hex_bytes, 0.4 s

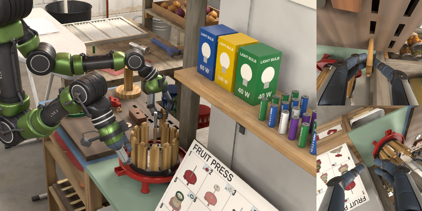R -66 742 1138, 33 85 41, -30 -31 90, 22, tips 0 -20 145, 12 19 147, -12 19 146. L 42 878 1635, 22 87 -45, 88 3 48, 10, tips 0 14 145, 12 -12 147, -12 -13 147. Base. Camera 1773, 1 46 89, 100 -3 0

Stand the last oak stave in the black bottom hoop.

800800800800800800D448008008008008008008008008006CC7F15EC7817FC71CFFF8007457948008AA7AB8008A47B7800800800
